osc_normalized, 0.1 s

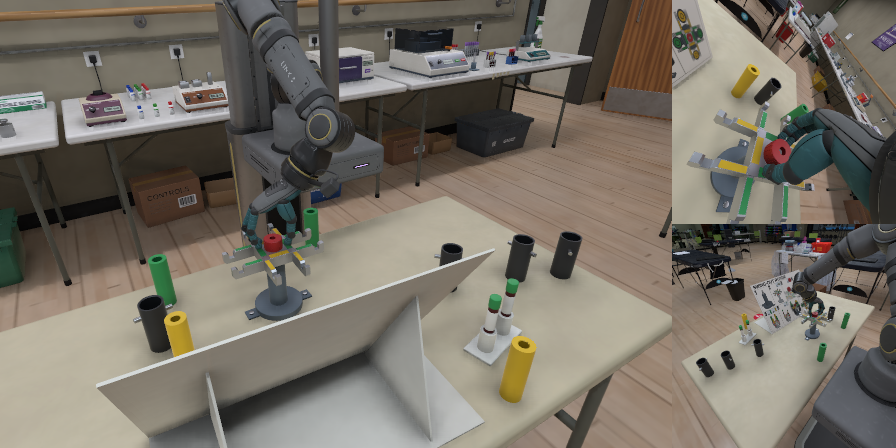R 422 -232 145, 0 0 -100, -40 -92 0, 37, tips 13 14 104, 18 64 105, 4 64 105. Base. Camera 1035 -455 542, -75 43 -49, 50 86 -1

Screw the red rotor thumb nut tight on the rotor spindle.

[0.000, -0.001, -0.002, -0.001, 0.000, 0.110, 0.08, 0.000, 0.000, 0.000, 0.000, 0.000, 0.000, 0.000, 0.000, 0.000, 0.000, 0.000, 0.000]
